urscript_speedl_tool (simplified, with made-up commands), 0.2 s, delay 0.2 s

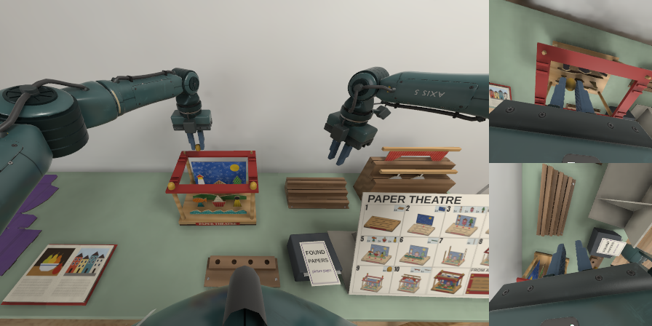R 267 347 417, 0 100 0, 47 0 -88, 20. L -158 372 512, 0 100 1, 100 0 1, 19. Base. Head 0 41. Camera 625, 0 66 75, 100 0 0

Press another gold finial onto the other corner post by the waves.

right: speedl(in_tool([0.160, 0.028, -0.011, 0.00, -0.01, 0.69]), a=5)
right: rq_move(209)
left: speedl(in_tool([0.000, 0.000, 0.000, 0.00, 0.00, 0.00]), a=5)
left: rq_move(255)
set_base([0.000, 0.000, 0.00])
set_head([0.00, 0.00])
